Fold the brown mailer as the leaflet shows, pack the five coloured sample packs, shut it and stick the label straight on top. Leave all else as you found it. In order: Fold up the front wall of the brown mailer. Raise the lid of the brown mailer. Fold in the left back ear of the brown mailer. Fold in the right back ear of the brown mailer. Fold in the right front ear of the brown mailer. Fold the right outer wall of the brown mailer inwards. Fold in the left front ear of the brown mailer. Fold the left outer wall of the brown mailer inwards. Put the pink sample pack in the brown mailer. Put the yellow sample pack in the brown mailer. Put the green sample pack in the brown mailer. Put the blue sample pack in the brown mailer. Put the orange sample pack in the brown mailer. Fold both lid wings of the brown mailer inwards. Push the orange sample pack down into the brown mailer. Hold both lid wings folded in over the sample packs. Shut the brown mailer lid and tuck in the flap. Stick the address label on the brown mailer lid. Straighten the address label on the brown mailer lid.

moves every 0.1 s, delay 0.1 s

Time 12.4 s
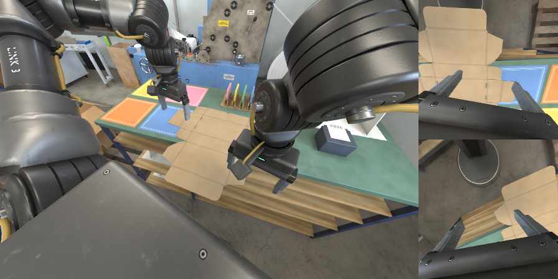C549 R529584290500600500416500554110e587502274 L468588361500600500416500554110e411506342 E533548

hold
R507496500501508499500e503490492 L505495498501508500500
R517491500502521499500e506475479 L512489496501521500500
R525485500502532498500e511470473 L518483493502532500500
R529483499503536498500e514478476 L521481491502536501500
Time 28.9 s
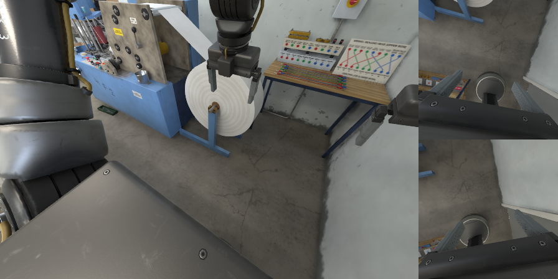C549 R598557292526596503583479447110e601475231 L518557343509598515585500447110e447479326 E533548

B519500501
B511499499
B505499500
B504499504
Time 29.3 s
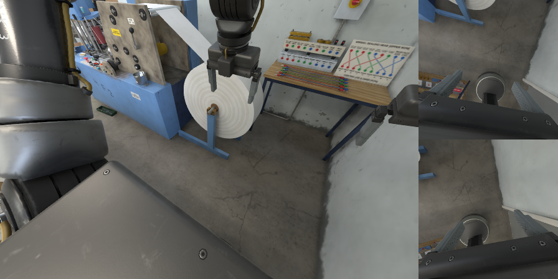C549 R598557292526596503583479447110e602475232 L518557343509598515585500447110e448479327 E533548

B507500510
B512500518
B517500527
B522500535
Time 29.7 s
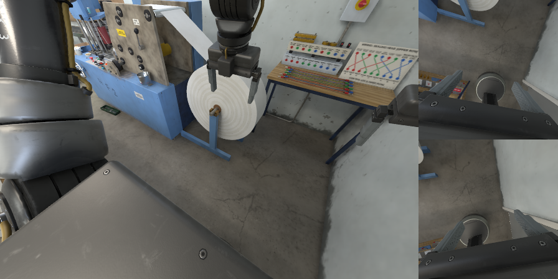C549 R598557292526596504582479447110e602475232 L518557344510598515585500447110e449479329 E533548

R500501502 B526501543
R499500501 L498500500 B531501550
B534501557
R499500502 B538502562
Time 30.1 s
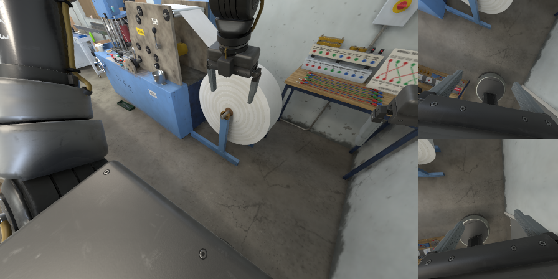C549 R598557293526596504583480447110e602476230 L518557343509598515585500447110e449479328 E533548

B542503569
B546503574
B548504577
B550504581
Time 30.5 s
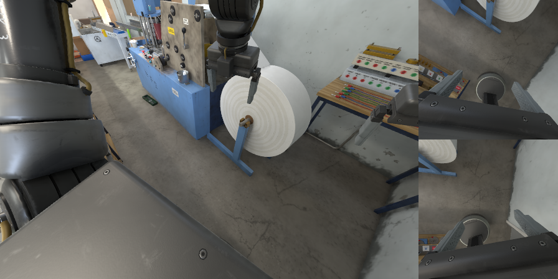C549 R598557293526596504583480447110e601475229 L518557343509598515585500447110e450479328 E533548

B552504583
L498500500 B555505585
R499500501 B556505588
R499500502 B557505589
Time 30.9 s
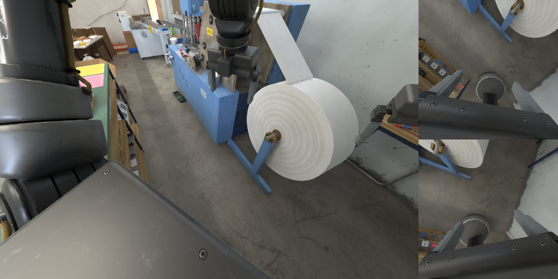C549 R598557293526596504583480447110e601476228 L518557343509598515585500447110e450479328 E533548

B558505589
B558505589
B558505589
B558506589
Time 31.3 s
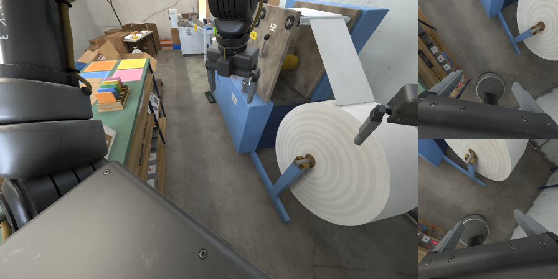C549 R598557293526596503583479447110e601475227 L517557343509598515585500447110e450479327 E533548

B557506587
B555505582
B553505578
B551505578
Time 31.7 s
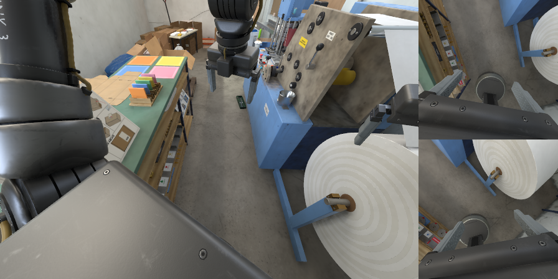C549 R598557293526596503583479447110e601475228 L517557343509598515585500447110e449479327 E533548

R499499498 B549504575
B546504568
B543504564
L500499499 B539503560
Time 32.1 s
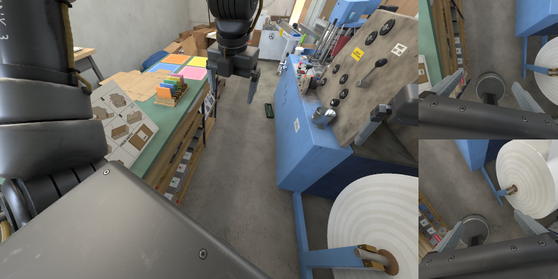C549 R598557293526596503583479447110e601475228 L517557343509598515585500447110e449479327 E533548

R499499498 B536503553
B532502548
B528502541
L500500499 B524502534
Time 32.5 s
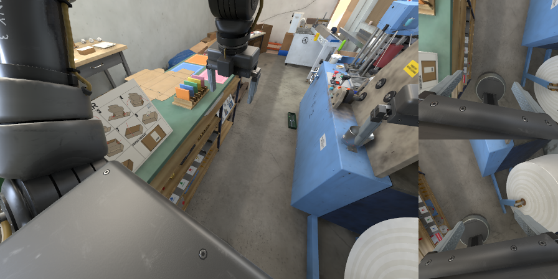C549 R598557293526596503582479447110e601475230 L518557343510598515585500447110e449479327 E533548

R500499498 B519502527
B514501519
L500499498 B509501513
R501499497 L501498497 B505501508
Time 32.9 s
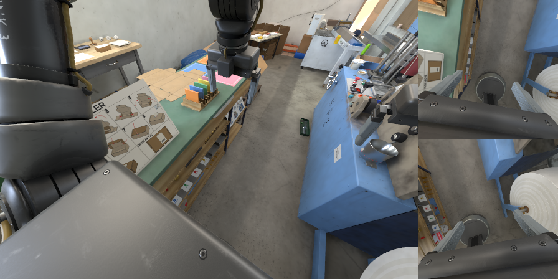C549 R598557292526596503582479447110e602475232 L518557343510598515585500447110e448479328 E533548

L501499498 B504501504
B509501502
B519501501
B529501498
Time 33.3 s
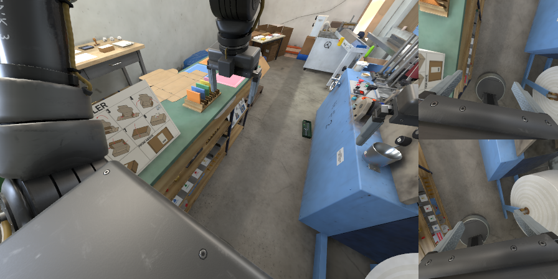C548 R598557293526596504582479447110e602476233 L518557343510598516585500447110e449479329 E533548

B539501493
B547500491
B555500490
R501501500 B561499490
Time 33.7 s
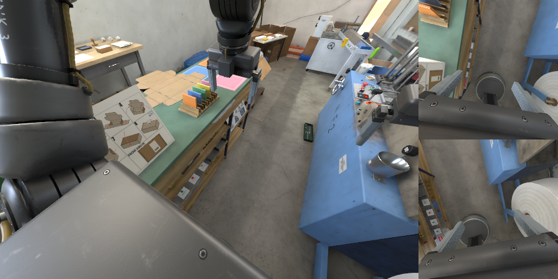C549 R598557292526596503582479447110e601475231 L518557343510598515585500447110e447479326 E533548

B566499491
B570499492
B573498494
B574498494
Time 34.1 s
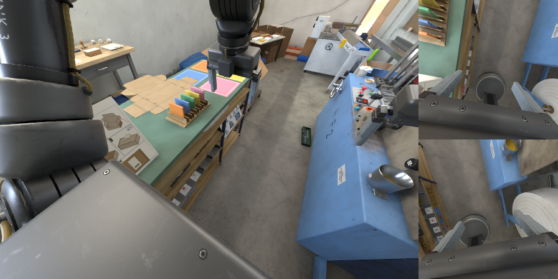C549 R598557292526596504582479447110e601475230 L518557343510598515585500447110e447479325 E533548

B573498496
B572498498
B569498499
B565498500
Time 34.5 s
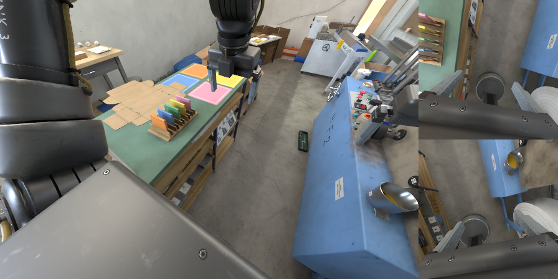C549 R598557292526596503582479447110e600475230 L518557343509598515585500447110e446479325 E533548

B558499502
B551499502
B543499503
B534499502
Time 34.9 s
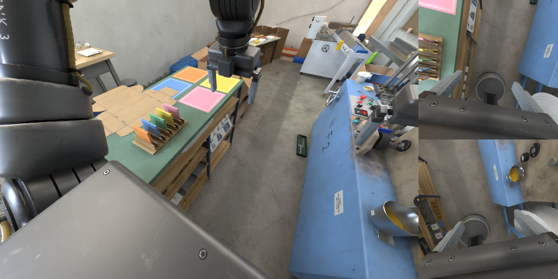C549 R598557292526596503583479447110e601475230 L518557343509598515585500447110e447479326 E533548

B524499502
B514499502
hold
hold
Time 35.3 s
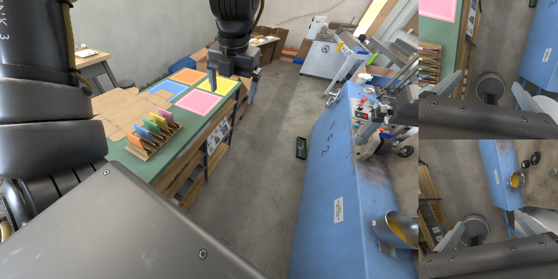C549 R598557292526596503583479447110e602475232 L518557343509598515585500447110e448479327 E533548

hold
hold
hold
hold
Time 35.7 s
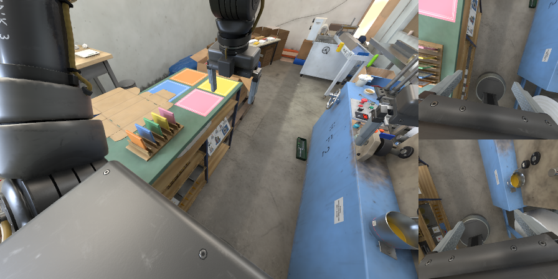C549 R598557292526596504582479447110e603475233 L518557343510598515585500447110e449479329 E533548

hold
hold
B500500500
B505500500
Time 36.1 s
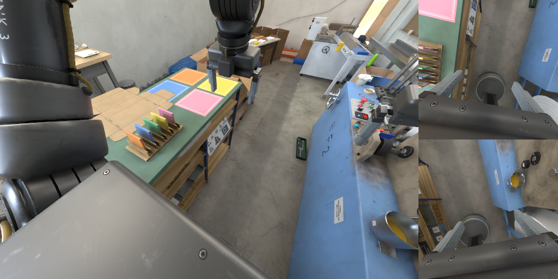C549 R598557292526596503582479447110e603475233 L518557343510598515585500447110e449479328 E533548

B514500500
B526500501
B538500504
B548501505
